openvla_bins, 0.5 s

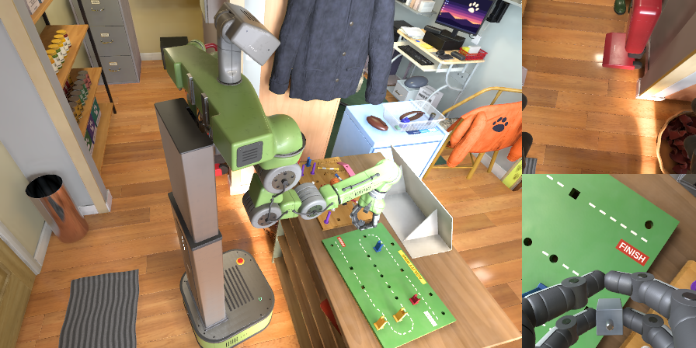R 393 201 1208, -21 82 53, -81 -44 37, 0, tips 18 -9 142, 18 4 140, -18 16 146, -18 -16 146. L -335 -455 1541, -21 28 94, 95 -18 27, 126, tips 18 74 147, 18 -74 147, -18 -74 147, -18 74 147. Base. Camera 1093, 6 -71 -70

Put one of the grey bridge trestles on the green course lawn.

122 202 75 124 175 175 0 128 139 122 128 112 118 128 114 118 128 142 118 128 128 128 128 128 128 255 128 128 128 128 128 128 128 128 128 128 128 128 128 128 128
